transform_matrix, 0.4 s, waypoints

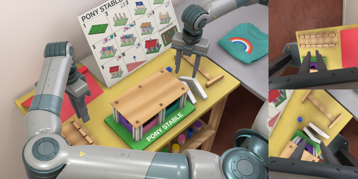R 507 -139 853, -2 4 -100, -91 -41 0, 56. L 588 301 916, -21 -2 -98, 98 -2 -21, 20. Base. Camera -26 666 1908, 45 -44 -78, -70 -71 0
right matrix: 0.408 -0.913 -0.020 0.507 -0.912 -0.408 0.040 -0.139 -0.045 0.002 -0.999 0.853; gripper: 0.056
left matrix: 0.017 0.977 -0.213 0.588 1.000 -0.020 -0.016 0.301 -0.020 -0.212 -0.977 0.916; gripper: 0.020
base: 0.000 0.000 0.000

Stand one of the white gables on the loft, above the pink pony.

right matrix: 0.709 -0.705 -0.024 0.501 -0.704 -0.709 0.021 -0.155 -0.032 0.002 -0.999 0.840
left matrix: -0.007 1.000 -0.001 0.599 1.000 0.007 0.002 0.351 0.002 -0.001 -1.000 0.913
